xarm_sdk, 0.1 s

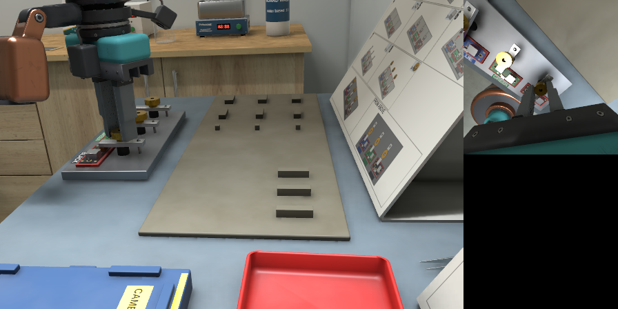R 692 -68 49, 1 0 -100, 68 -74 0, 24. Camera 769 -625 230, 11 92 -38, 99 -14 -5
arm.set_servo_cartesian([691.9, -68.0, 49.2, 179.8, -0.2, 42.6])
arm.set_gripper_position(183)

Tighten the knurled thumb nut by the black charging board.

arm.set_servo_cartesian([691.8, -68.4, 50.1, 180.3, -0.2, 9.1])
arm.set_gripper_position(138)
